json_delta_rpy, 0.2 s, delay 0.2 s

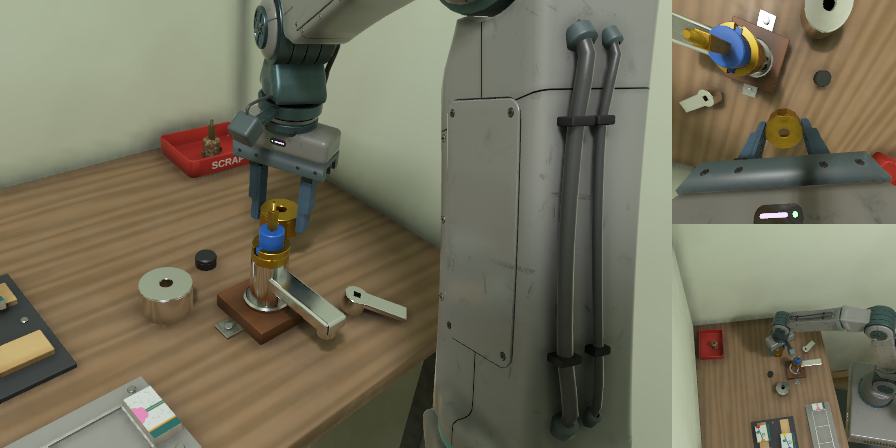R 519 -50 66, 1 0 -100, 75 67 1, 48. Camera -28 205 452, 72 -44 -54, -45 -88 12

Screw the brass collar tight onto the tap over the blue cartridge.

{"arm": {"position": {"x": -22.5, "y": 12.5, "z": 41.4}, "rotation": {"roll": 0.0, "pitch": -0.3, "yaw": 4.8}, "grip": 0.34}}
